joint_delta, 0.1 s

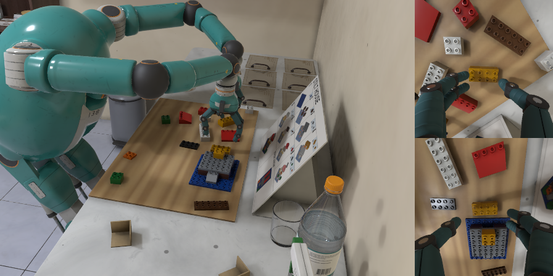R joints 117 28 -85 71 97 -82 66, 547 40 84, -1 0 -100, 100 3 -1, 81, tips 0 -50 146, 12 49 147, -12 48 147. L joints 101 71 -78 99 -89 79 98, 530 245 61, 0 1 -100, 69 73 0, 51, tips 0 35 146, 12 -34 147, -12 -33 146. Torso joints 385. Base. Camera 738 -1040 739, -18 83 -52, 97 24 4

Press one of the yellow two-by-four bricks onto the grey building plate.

R487484477481493530493500t500500500i500500500m500500500 L494497497498494494499499t500500500i500500500m500500500 B500500500
